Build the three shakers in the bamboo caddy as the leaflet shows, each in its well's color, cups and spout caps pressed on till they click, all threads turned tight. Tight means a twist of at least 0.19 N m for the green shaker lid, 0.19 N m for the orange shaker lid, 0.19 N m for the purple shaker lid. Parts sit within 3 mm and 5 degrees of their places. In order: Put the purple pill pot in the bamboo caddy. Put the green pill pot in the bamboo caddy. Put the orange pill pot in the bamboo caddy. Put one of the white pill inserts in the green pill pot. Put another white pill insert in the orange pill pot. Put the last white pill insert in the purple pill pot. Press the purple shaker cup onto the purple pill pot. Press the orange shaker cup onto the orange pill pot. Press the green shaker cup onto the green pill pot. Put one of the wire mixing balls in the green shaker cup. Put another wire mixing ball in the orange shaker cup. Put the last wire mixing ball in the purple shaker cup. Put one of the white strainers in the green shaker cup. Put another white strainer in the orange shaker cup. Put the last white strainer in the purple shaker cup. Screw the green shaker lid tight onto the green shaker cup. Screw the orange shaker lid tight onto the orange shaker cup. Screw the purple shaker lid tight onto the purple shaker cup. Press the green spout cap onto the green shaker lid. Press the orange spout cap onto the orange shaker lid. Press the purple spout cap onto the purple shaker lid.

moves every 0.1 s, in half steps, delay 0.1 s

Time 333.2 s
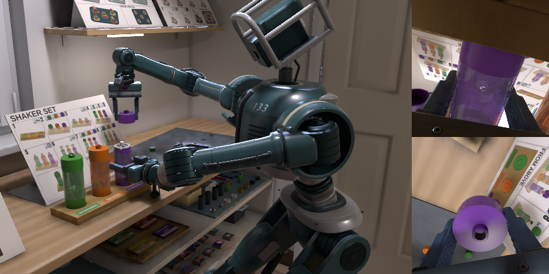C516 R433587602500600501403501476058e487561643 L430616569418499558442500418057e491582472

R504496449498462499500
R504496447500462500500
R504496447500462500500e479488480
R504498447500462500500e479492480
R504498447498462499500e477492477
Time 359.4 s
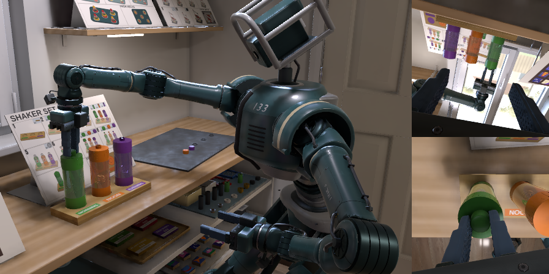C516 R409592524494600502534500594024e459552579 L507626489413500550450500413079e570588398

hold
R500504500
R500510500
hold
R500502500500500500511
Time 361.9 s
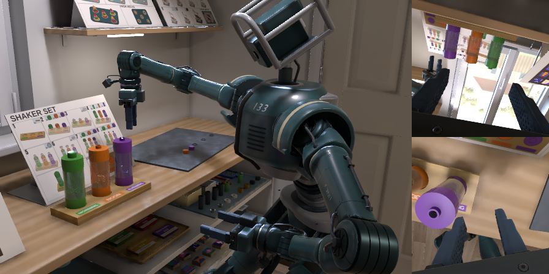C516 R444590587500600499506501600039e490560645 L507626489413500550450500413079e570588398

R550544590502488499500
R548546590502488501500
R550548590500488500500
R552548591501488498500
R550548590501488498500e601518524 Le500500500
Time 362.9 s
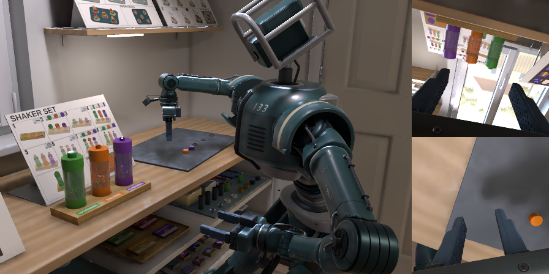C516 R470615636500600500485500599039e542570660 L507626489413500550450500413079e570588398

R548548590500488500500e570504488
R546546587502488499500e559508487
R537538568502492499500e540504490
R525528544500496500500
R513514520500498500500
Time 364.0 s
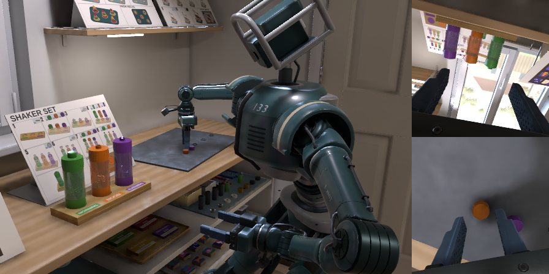C516 R482628658501600500475500597039e556571658 L507626489413500550450500413079e570588398

R498500501
hold
hold
hold
R500516500
R500532500
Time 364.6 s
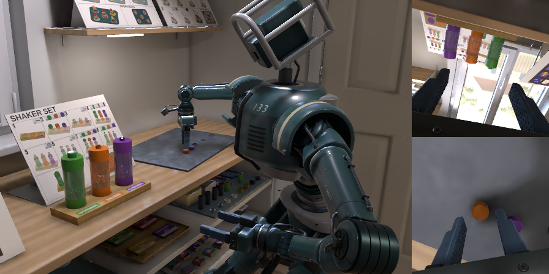C516 R482629658500600500475500597039e556571658 L507626489413500550450500413079e570588398

R502536501
R502530501500500500461
R500518500
hold
hold
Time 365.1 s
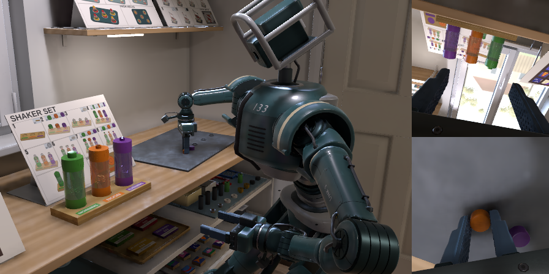C516 R482635659501600500475500597024e556570658 L507626489413500550450500413079e570588398

R499482498
R496464491e504504499
R482448466e489506503
R466442441
R457444422
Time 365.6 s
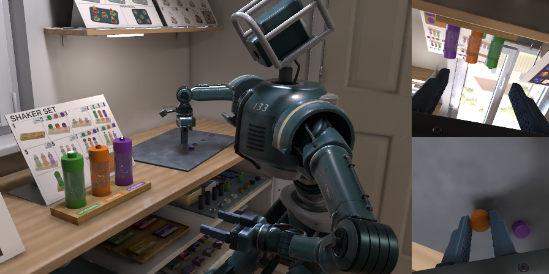C516 R478625652500600500475500597024e552571659 L507626489413500550450500413079e570588398

R455450415
R455454413
R454456413
R453456414
R454456413
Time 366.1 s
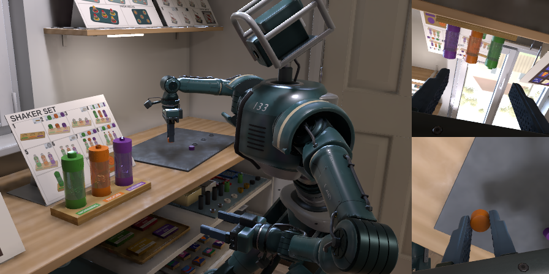C516 R466613629501600501475500597024e533568660 L507626489413500550450500413079e570588398

R454456413
R453456414
R455456415
R455456413
R454456413
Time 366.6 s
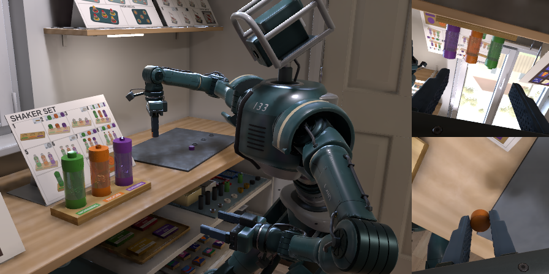C516 R454601606501600500475500597024e507564655 L507626489413500550450500413079e570588398

R451456414
R451458414
R454460413e417468440
R452464410
R452466410
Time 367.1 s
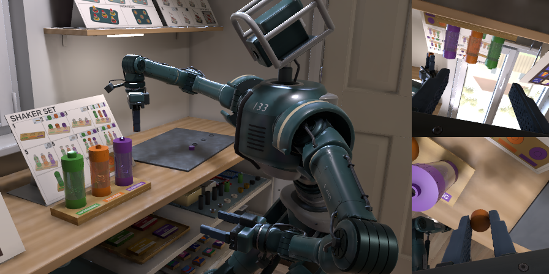C516 R442590582501600500475500597024e483557640 L507626489413500550450500413079e570588398

R451472408
R451476408
R449482407
R449486407
R451494408
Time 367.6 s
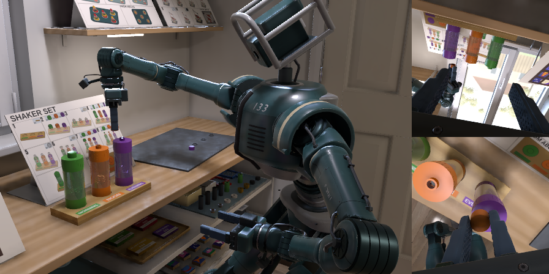C516 R429583558501600500475500597024e467552617 L507626489413500550450500413079e570588398

R454504413e468486414
R470522444
R485532477
R496526499
hold
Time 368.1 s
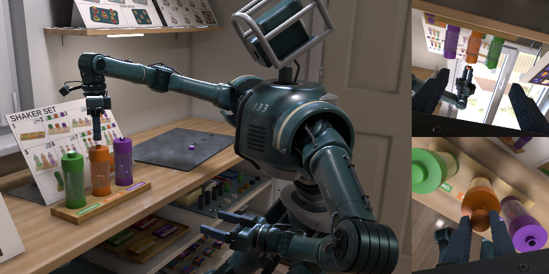C516 R422588545501600500475500597024e463552605 L507626489413500550450500413079e570588398

hold
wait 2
R500504500
R500510500
R500514500
R500514500
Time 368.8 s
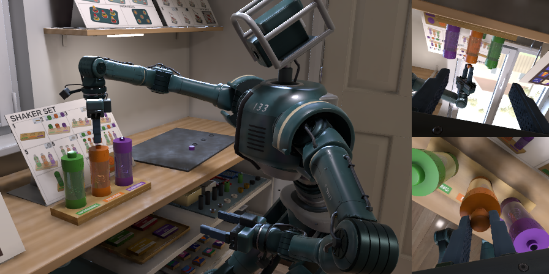C516 R422590545501600500475500597024e463553605 L507626489413500550450500413079e570588398

R502512501
R502512501
R500512500
R500512500
R500508500
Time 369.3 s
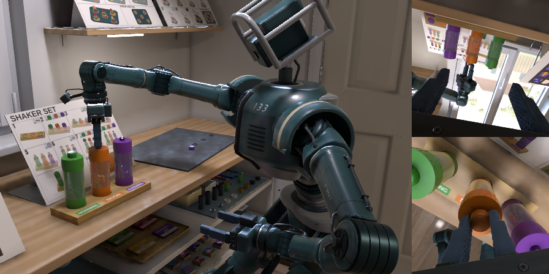C516 R423593545501600500475500597024e462554606 L507626489413500550450500413079e570588398

hold
hold
R500508500
R500514500
R500520500
R500524500
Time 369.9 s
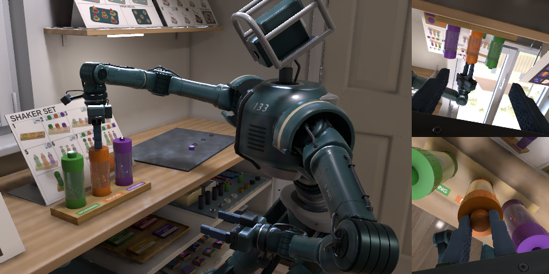C516 R423594545500600500475500597024e462555606 L507626489413500550450500413079e570588398

hold
hold
R498514501
R498504501
R500498500
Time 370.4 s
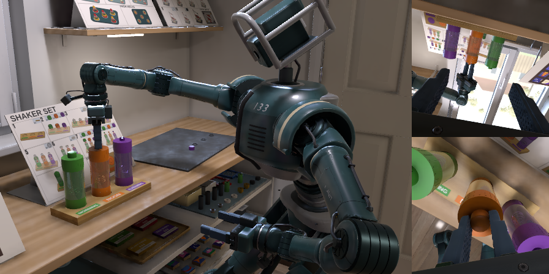C516 R422594545501600500475500597024e462555606 L507626489413500550450500413079e570588398

R500492500
R500490500
hold
hold
hold
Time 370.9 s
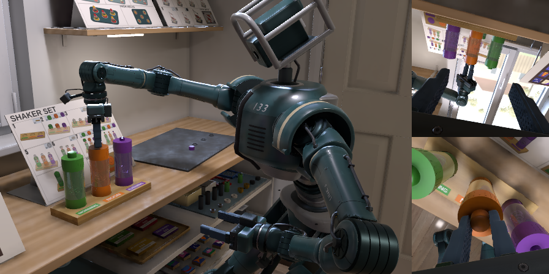C516 R422592545501600500475500597024e462554605 L507626489413500550450500413079e570588398

hold
hold
hold
R502498501
hold
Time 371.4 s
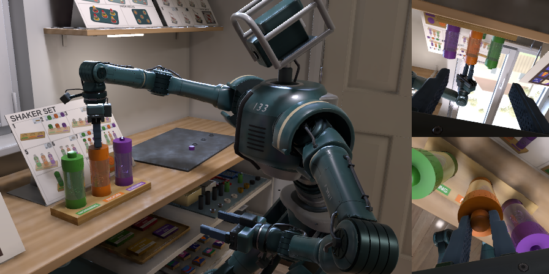C516 R423592545501600500475500597024e462554606 L507626489413500550450500413079e570588398

hold
hold
hold
R500506500
R500510500
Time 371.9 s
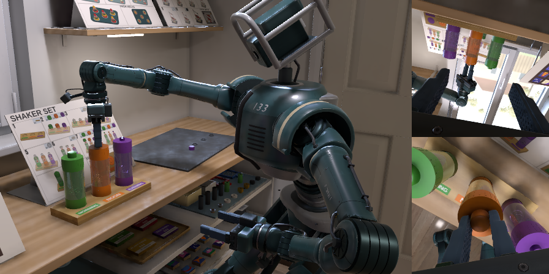C516 R423593545501600500475500597024e462555606 L507626489413500550450500413079e570588398

R500508500
R500502500500500500511
hold
hold
hold
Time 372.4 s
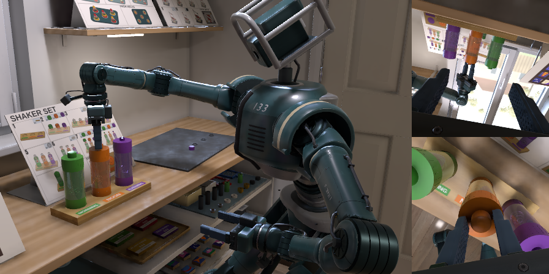C516 R423594545501600500475500597035e462555606 L507626489413500550450500413079e570588398

R500498500
R502480501
R506464510
R522462541e518482540
R539474577500502500500e535490578
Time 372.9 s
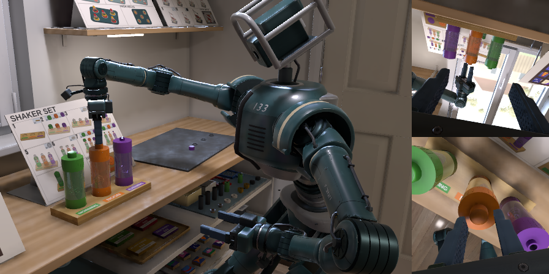C516 R425588548501600500475500597035e464553609 L507626489413500550450501413079e570588398

R550486597
R553496600
R553502600
R553506602500500500504
R553512600
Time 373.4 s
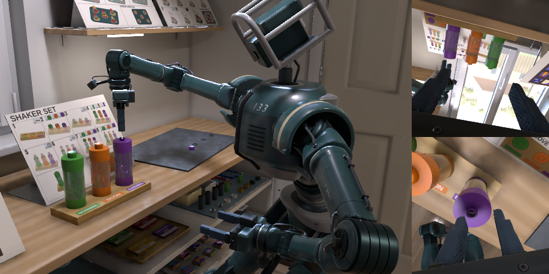C516 R438587575500600500476500597036e478556633 L507626489413500550450500413079e570588398

R553520600
R552528597501500498500
R550536597
R550540597
R549542594
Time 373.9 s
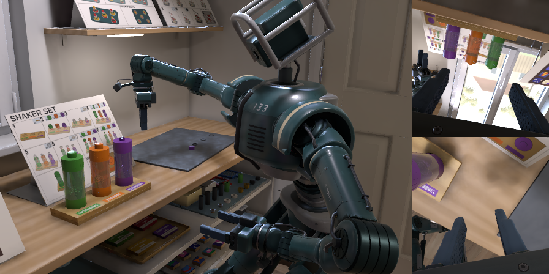C516 R451595601500600500476500597039e501563652 L507626489413500550450500413079e570588398

R549542592
R549542592
R549542592e604520522
R549542594e602522514
R549542594e598518506
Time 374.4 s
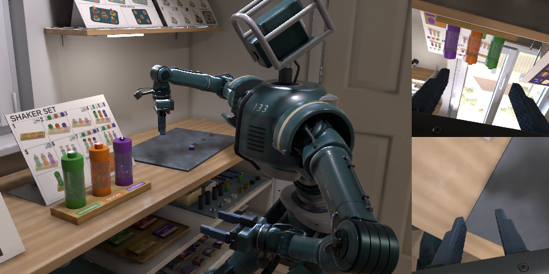C516 R464606626500600500476500597039e528568660 L507627489413500550450500413079e570589398

R549542594500502500500e594514499
R549542592e583510494
R547544592e579508491
R549544594e568512488
R549540594
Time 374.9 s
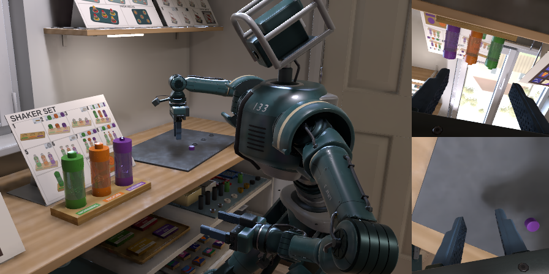C516 R477618650500600499477501597039e551572659 L507626489413500550450500413079e570588398

R549542594
R546540589
R537534570
R525526544e516506494
R513514522502500499500e509508496
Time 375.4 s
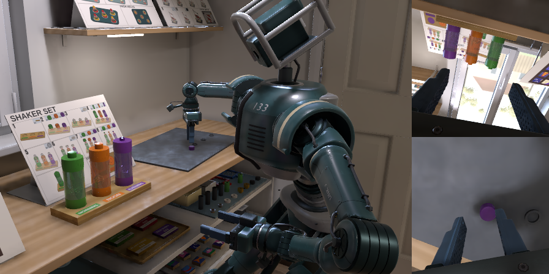C516 R487627670500600499477501597039e561572656 L507626489413500550450500413079e570588398

hold
hold
hold
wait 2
R498500499
hold
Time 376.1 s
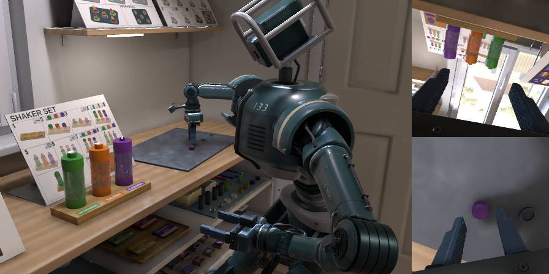C516 R488628671501600500477500597039e561573656 L507626489413500550450500413079e570588398

R498502499
hold
hold
hold
R500514500
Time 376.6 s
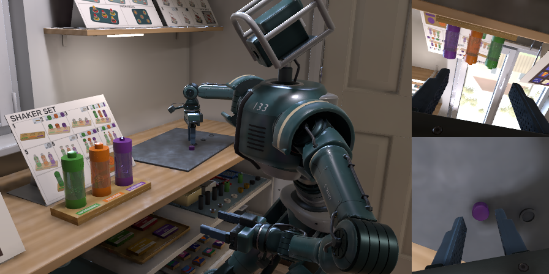C516 R488628671501600500477500597039e560573656 L507626489413500550450500413079e570588398

R500530500
R500534500
R500528500499500502461
R502518501
R501508502
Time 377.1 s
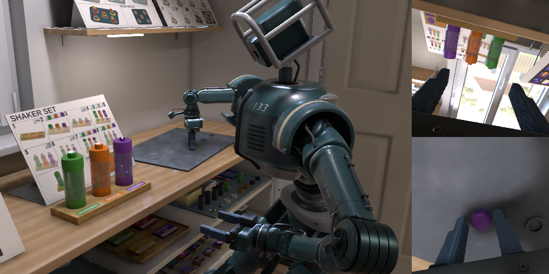C516 R488635671500600499477501597029e560573656 L507626489413500550450500413079e570588398

hold
R500502500
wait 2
R499484498
R496464493
R482450466e491498504
